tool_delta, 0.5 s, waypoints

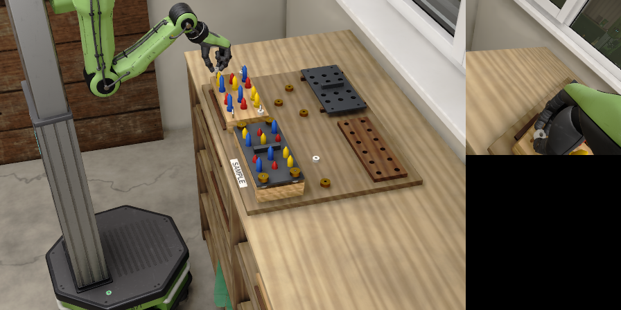R -85 960 1724, 0 100 0, 86 0 51, 10, tips 14 32 124, 23 57 126, 6 57 125, -10 42 59. Base. Camera 1060, -2 60 80, 100 4 0

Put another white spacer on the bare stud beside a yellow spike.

R500500524500500500490t500505499i500496499m501498499r500500500 B500500500
